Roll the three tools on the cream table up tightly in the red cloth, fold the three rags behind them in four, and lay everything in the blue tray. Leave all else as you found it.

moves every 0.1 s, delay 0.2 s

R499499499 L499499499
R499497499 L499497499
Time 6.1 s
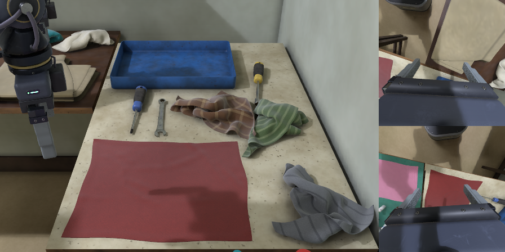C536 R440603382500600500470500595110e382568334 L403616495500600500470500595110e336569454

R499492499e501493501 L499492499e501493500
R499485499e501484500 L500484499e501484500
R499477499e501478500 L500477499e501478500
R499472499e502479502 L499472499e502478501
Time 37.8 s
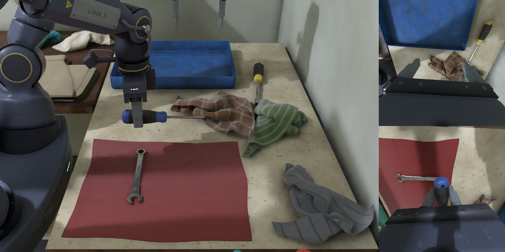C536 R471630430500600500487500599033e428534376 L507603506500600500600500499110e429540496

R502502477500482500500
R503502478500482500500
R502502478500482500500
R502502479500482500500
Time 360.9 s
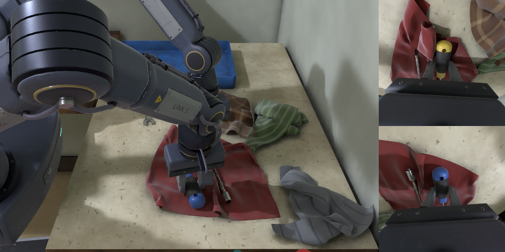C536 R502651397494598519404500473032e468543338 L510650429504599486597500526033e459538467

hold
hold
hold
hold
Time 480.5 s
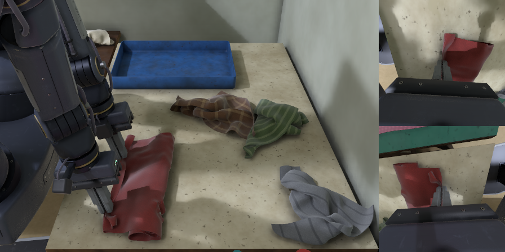C536 R459651382521598500402521501002e453522351 L461651424525597499597475500002e426519432

hold
hold
hold
hold
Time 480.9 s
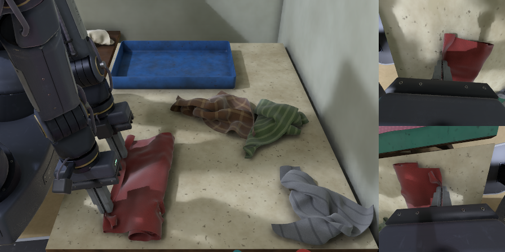C536 R459651382521598500402521501002e453522351 L461651424525597499597475500002e426519432

hold
hold
hold
hold
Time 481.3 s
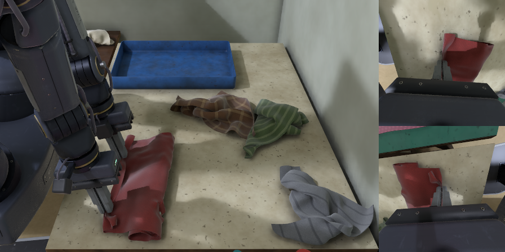C536 R459651382521598500402521501002e453522351 L461651424525597499597475500002e426519432

hold
hold
hold
hold
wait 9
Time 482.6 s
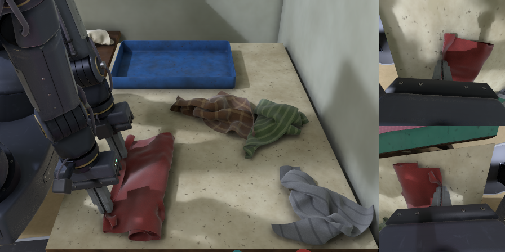C536 R459651382521598500402521501002e453522351 L461651424525597499597475500002e426519432

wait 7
R499500501499500500515 L499500501500500500516
hold
R499499501500500500500
R499499500 L499499500
hold
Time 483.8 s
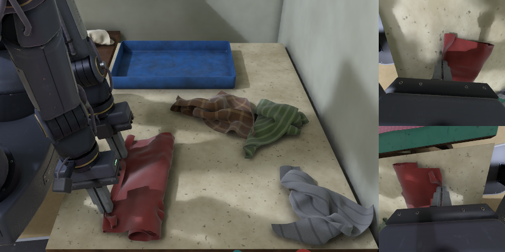C536 R459651382520598499402520501014e453523351 L461651424525597499597475500005e427519432

hold
hold
hold
hold
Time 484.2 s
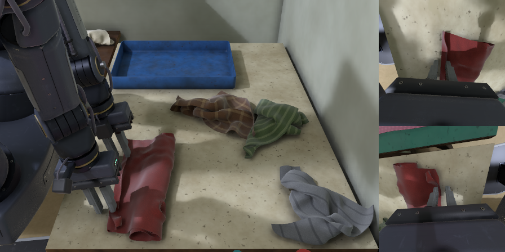C536 R459651382520598499402520501017e453522351 L461651424525597500597475500018e426519432

R499498500500500501500 L499498500
R499495500 L499496500500500501500
R499490500500500502500 L498491500500500503500
R499486500499500503500 L499486501500500504500
R500482500500500505500 L500482501501500506500
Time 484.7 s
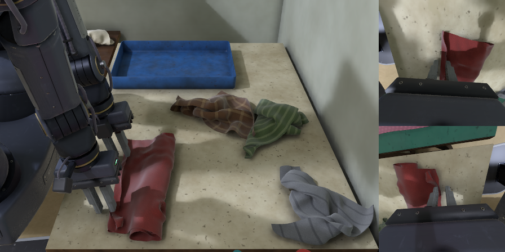C536 R459650382519598499402519501017e450520351 L461650424524597500597476500018e428518438

R502480499500500506500 L502480501501500507500
R505482498500500507500 L506481501500500508500
R509484496500500507500 L511484501500500508500
R512487495500500508500 L516487501500500509500
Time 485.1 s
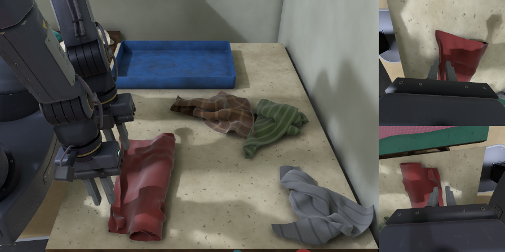C536 R460643382512599499401512501017e441516345 L462643424516599501599484500018e433516456

R514489493500500508500 L518489501500500510500
R515491494500499509500 L519491502499500510500
R516493494500499509500 L519493502499500509500
R517497494500500509500 L520497502500500509500
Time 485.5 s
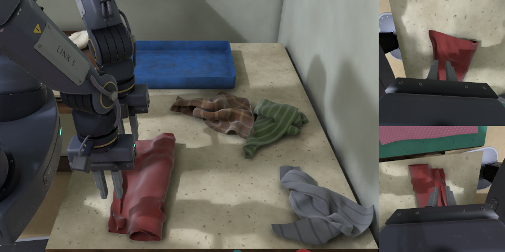C536 R465638379501600499400501501017e439517339 L468638424502600501600498500018e440519466

R517501494500500508500 L520501502500500509500
R517504495500500508500 L520504502500500509500
R517506496500500509500 L520506502500500509500
R516507496500500509500 L518507501500500509500
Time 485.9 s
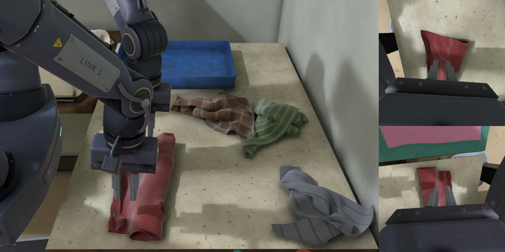C536 R473637376487599500401487501017e446522337 L478637425488599500599512500018e448526469

R514506496500500507500 L517507501500500508500
R510504497500500505500 L512505500500500505500
R506503498499500503500 L507502501500500503500
R503501500499500502500 L503500501
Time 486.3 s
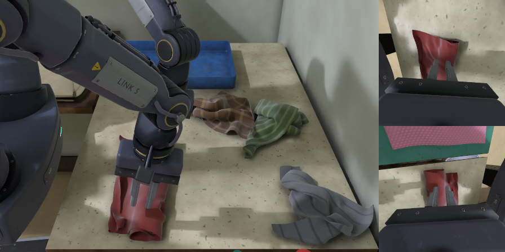C536 R479640375477597500403477501017e453528336 L485640425477597501597523500018e455534468

hold
hold
R498500500 L499500500
R499500500500500500540 L499500500500500500540
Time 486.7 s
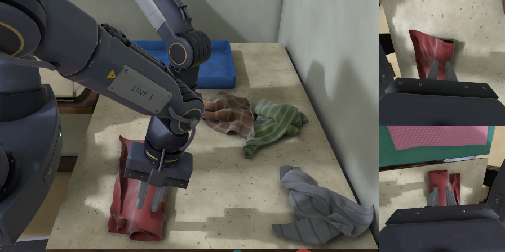C536 R480640375474597499403474501017e455529336 L486640425475597501597525500018e456535468

R499499500500500500540 L499500500500500500540
R499499500500500500540 L499499501500500500540
R500499500500500499540 L499499501500500500540
R500499500500500499540 L499499501500500500539
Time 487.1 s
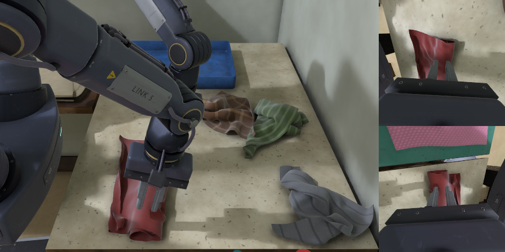C536 R480641375474597499403474501017e455529336 L486640425475597501597525500022e456535468

R501499500501501499538 L499500500
hold
R501500501 L499501500
R501501501
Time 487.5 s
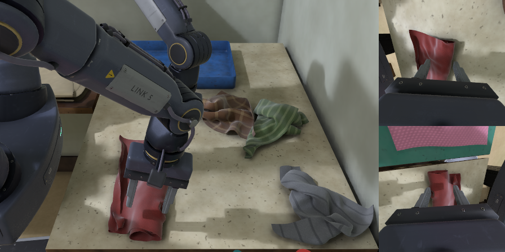C536 R481640374475597500403475501057e454529336 L486640425475597501597525500059e456535468

R500504500 L498504501
R498506500 L497506501
R497508500 L496509501
R497509501 L497510500
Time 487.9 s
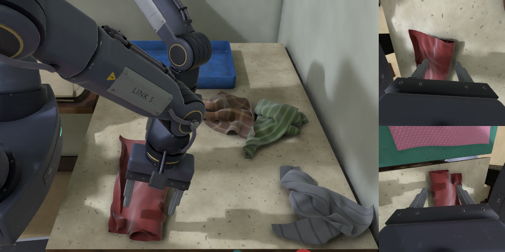C536 R481642374476597501403476501074e455530336 L486642425475597501597525500068e457536468

R497511501 L496511500
R497511500 L496510500
R496510500 L496510501
R497508500 L497508501
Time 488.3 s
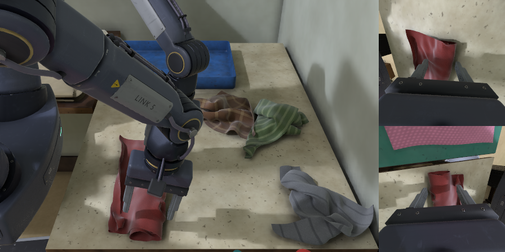C536 R480646374475597501403475501074e458532336 L485646425475597501597525500068e458538467

R498506501 L497507501
R499504501 L498504500
hold
R499500500 L499500500
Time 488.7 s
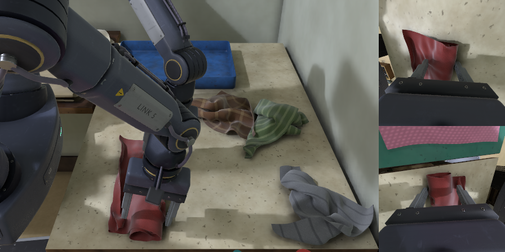C536 R480649374475597501403475501074e459533337 L484650425475597501597525500068e459539466

hold
hold
hold
hold
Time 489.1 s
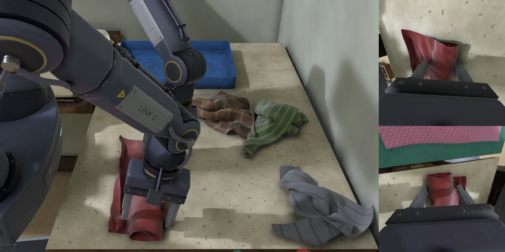C536 R480650374476597501403476501074e460533337 L484650425475597501597525500068e459539466

R498500500500500500495 L500500501499501500495
R497500500
R496500501500499500500 L501500501
R497500501 L501500500
R497500501500499500495 L500501500500500500495
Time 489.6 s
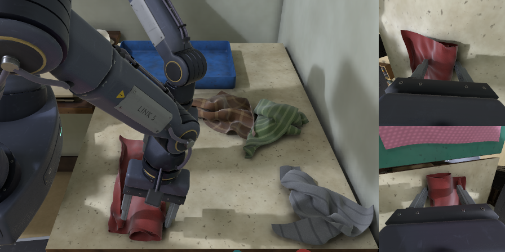C536 R479650374475597501403475501071e459533337 L484650425475597500597525499068e460539467

R497501500 L500501500500500500495
R497501500500500500495 L500500501500500500495
L500500501500500499495
R498500500500500500495 L499500500500500499495
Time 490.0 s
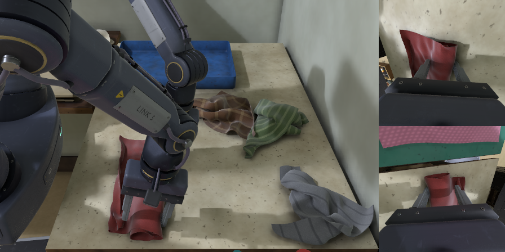C536 R478650374475597500403475500059e460533337 L485651425475597500597525499056e460540467

L499499500500500500495
R499499501500500500495 L499499500500500500495
L499499501500500500495
R499499501500500500495 L499499501500500500495
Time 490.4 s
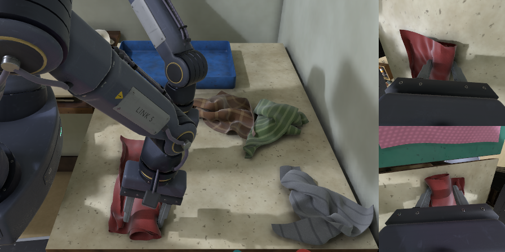C536 R478651374475597500403475500049e460533337 L485651425475597500597525499046e460540467

L499499501500500500495
R499500500499500500495 L499500500500500500495
L499500500500500500495
R500499500500500499495
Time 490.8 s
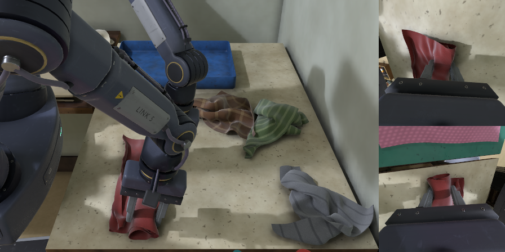C536 R478651374475597500403475500039e460533337 L485651425475597500597525499038e460540467

hold
R499500501500500500495 L499500500500500500495
R499500501
R499499501500500500495
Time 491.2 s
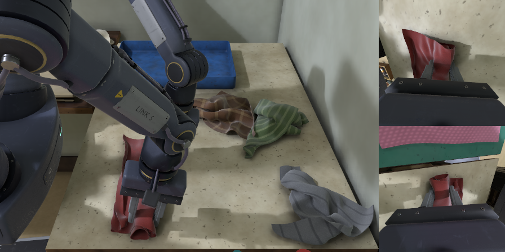C536 R478651374476597500403476500036e460533337 L485651425475597500597525499037e460540467

hold
hold
hold
hold
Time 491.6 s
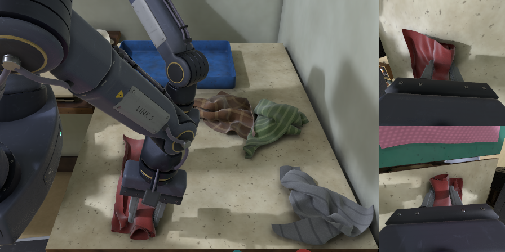C536 R478651374475597500403475500036e460533337 L485651425475597500597525499037e460540467

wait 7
R500498500 L499498500
R500496500 L499496500
R499493501 L499493500
R499489501 L499490500
R499486501 L499486500
R499485501 L499485500
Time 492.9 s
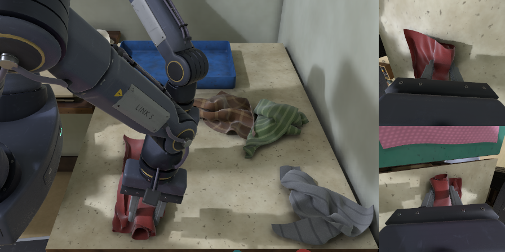C536 R478649374475597500403475500035e458532337 L485649425475597500597525499037e459539467

R498484501 L499484501
R498483503500501500500 L499484502499501500500
R498482505500502500500 L500482504499502500500
R497481506500502500500 L501481505500502500500
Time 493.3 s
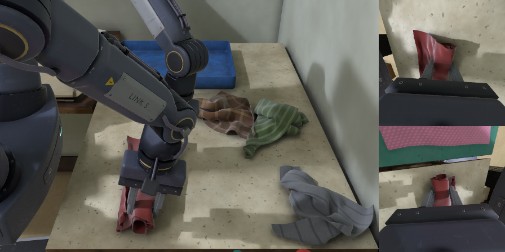C536 R478643374475597500403475500035e454528336 L485643425475597500597525499037e456535468

R496480507500503500500 L501480506500503500500
R495480508500504500500 L501479507500504500500
R495480509500504500500 L501480508500504500500
R495480509500504500500 L501480507500504500500
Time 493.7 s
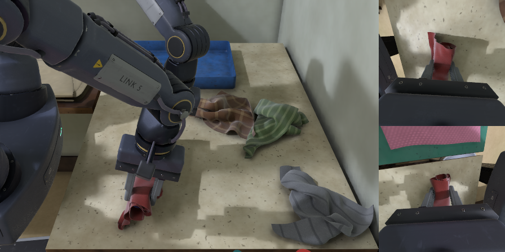C536 R477635377475597501403475504035e450524337 L485636428475597501597525495037e453532471

R496482508500503500500 L501482507500503500500
R496484507500503500500 L501483506500503500500
R497488505 L500487504
R498492503 L499491502500502500500
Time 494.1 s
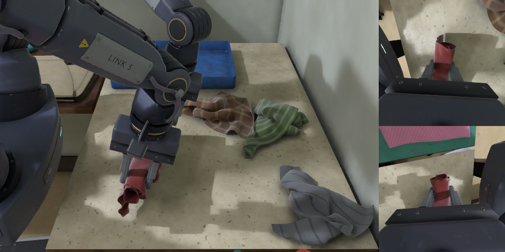C536 R475628380475597502403475508035e445521337 L486628430475597502596525491037e450529473

L499496501
R499498501
hold
hold
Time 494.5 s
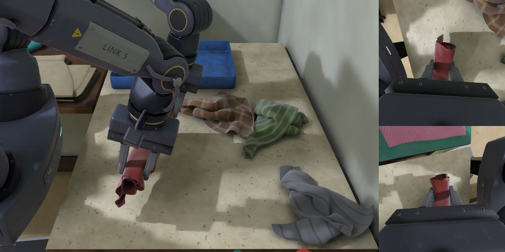C536 R475625381475597502404475510035e444520337 L486625431475597503596525489037e450528474

hold
hold
hold
hold
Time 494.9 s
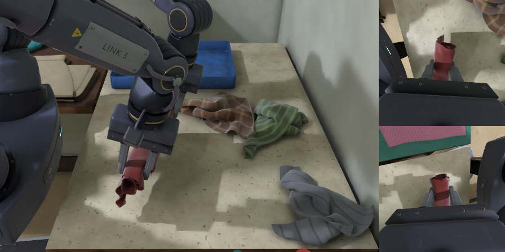C536 R475625381475597502404475510035e444520337 L486625431475597503596525489037e450528474

hold
hold
hold
hold
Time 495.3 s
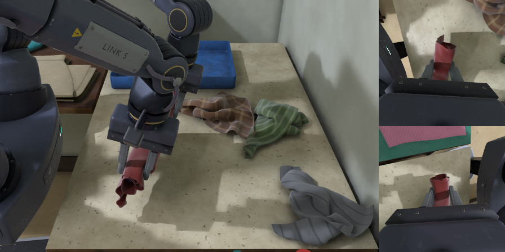C536 R475625381475597502404475510035e444520337 L486625431475597503596525489037e450528474

R499499503501502499500 L499499502500501500500
R497498507501503499500 L500498504500503500500
R495497513500505500500 L502497509500505500500
R493496520500507500500 L503496513499507500500
R491495525500509500500 L504495516499509500500
R490495528501511499500 L504495518499511501500
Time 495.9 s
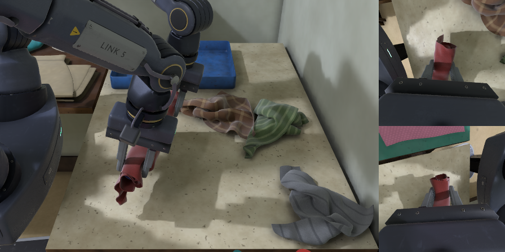C536 R473625384475597503404475514035e444520339 L487625434476597504596525485037e449528475

R490495530501511499500 L505494518500511501500
R491495530501511500500 L505495518500511501500
R490494531501512500500 L504495518499512500500
R491494531501512499500 L504495518499511500500
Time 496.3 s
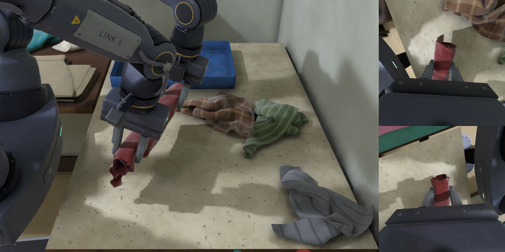C536 R469623395476597507407475527036e445519343 L490623442476597508593525472037e449528478

R491494532501511499500 L504494518499511501500
R491494531501511499500 L504494518499511501500
R492495531501512499500 L505495517499512501500
R492495530501512499500 L504496516500512501500
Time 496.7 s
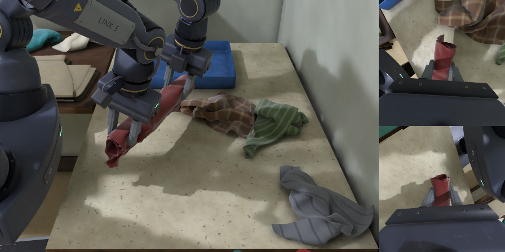C536 R465622407477597510412475541036e445518348 L493622450478597511588525459037e448528482

R493496530501512500500 L503497516500511501500
R494497532501512500500 L503497515500511500500
R495498532501512499500 L503498514499512500500
R496499532501512499500 L502499512499512501500
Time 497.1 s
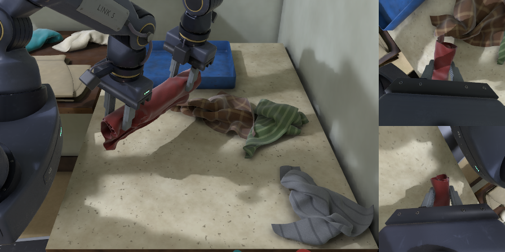C536 R462620420479597514421475555035e447517355 L496620458480597515579525444037e447529485

R497498533501512499500 L502499512499512501500
R498498533501513499500 L502499511500512501500
R498498534501513498500 L501499511500512501500
R498498534502513498500 L501499511499512502500
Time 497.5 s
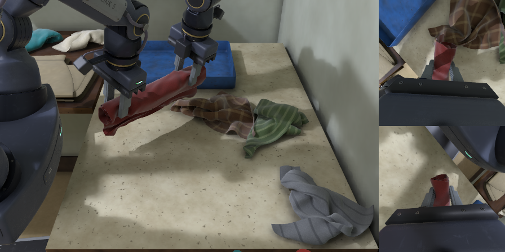C536 R459620430480597516429475566035e448517363 L499620463483597518571524434037e447529487

R499498534502512498500 L501499511499511502500
R500497533502512498500 L500500511499511502500
R500497533501512498500 L500500511499512502500
R500498532501512498500 L500499511499511502500
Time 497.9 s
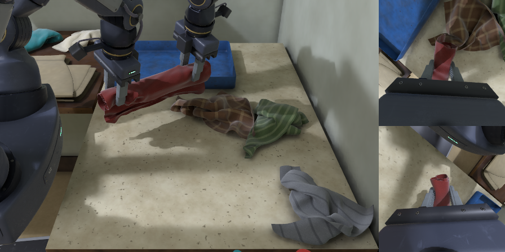C536 R457621443483597519440475576035e448518373 L501620469486597520559525423037e446529490

R499498532502512498500 L501499511500511501500
R499498532502513498500 L501500511500511501500
R499498532501512498500 L501500511500511501500
R500499531501511498500 L501501513500511501500
